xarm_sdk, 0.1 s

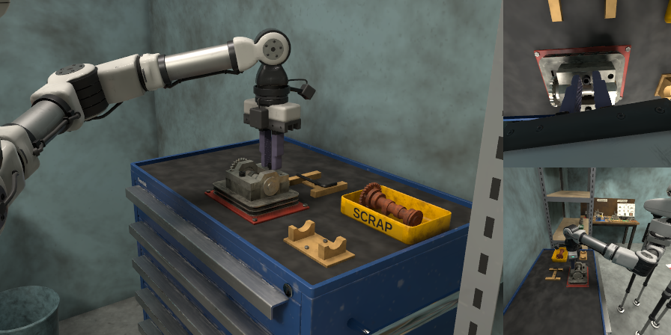R 792 -122 1040, 0 0 -100, -22 -97 0, 18. Base. Camera -35 -618 1357, 79 52 -32, 55 -84 -1
arm.set_servo_cartesian([791.5, -122.4, 1040.3, 179.9, -0.1, -12.9])
arm.set_gripper_position(138)
base.move(0.0, 0.0, 0.0)

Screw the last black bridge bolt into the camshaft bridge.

arm.set_servo_cartesian([791.7, -122.0, 1040.3, 179.6, 0.3, 17.4])
base.move(0.1, 0.1, 0.0)
